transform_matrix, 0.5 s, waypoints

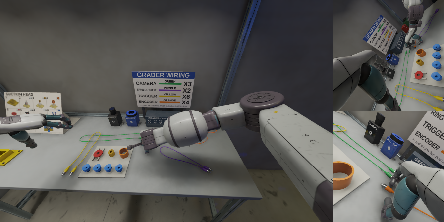R 655 160 882, 9 6 -99, 95 30 10, 23, tips 24 28 133, 25 89 135, 8 54 92. L 517 538 1116, 38 6 -92, -66 71 -23, 119, tips 21 14 152, 30 -130 154, 6 -130 154. Base. Camera 187 4 1492, 82 3 -57, 4 -100 0
right matrix: -0.305 0.948 0.091 0.655 0.952 0.301 0.060 0.160 0.029 0.105 -0.994 0.882; gripper: 0.023; thumb: 0.024 0.028 0.133; index: 0.025 0.089 0.135; middle: 0.008 0.054 0.092
left matrix: -0.642 -0.664 0.382 0.517 -0.699 0.712 0.063 0.538 -0.314 -0.226 -0.922 1.116; gripper: 0.119; thumb: 0.021 0.014 0.152; index: 0.030 -0.130 0.154; middle: 0.006 -0.130 0.154
base: 0.000 0.000 0.000

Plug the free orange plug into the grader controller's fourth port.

right matrix: -0.313 0.947 0.072 0.640 0.949 0.309 0.056 0.155 0.031 0.086 -0.996 0.881; gripper: 0.016; thumb: 0.024 0.033 0.133; index: 0.025 0.083 0.135
left matrix: -0.642 -0.664 0.382 0.516 -0.699 0.712 0.063 0.537 -0.314 -0.226 -0.922 1.117; thumb: 0.021 0.013 0.152
